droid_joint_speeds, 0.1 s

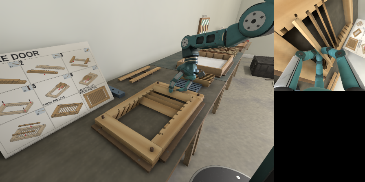R joints 51 20 56 13 -102 -55, 401 -194 43, 55 42 -72, 83 -24 50, 2, tips 0 -7 151, 12 7 152, -6 3 151. Torso joints 835. Base. Camera 475 393 357, 15 -86 -48, -99 -16 -2

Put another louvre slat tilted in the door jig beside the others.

[-0.01, 0.00, 0.02, 0.01, -0.01, 0.01, 1.00, 0.000, 0.000, 0.000, 0.010, 0.005, 0.010, 0.000, 0.000, 0.000, 0.000, 0.000, 0.000, 0.00]
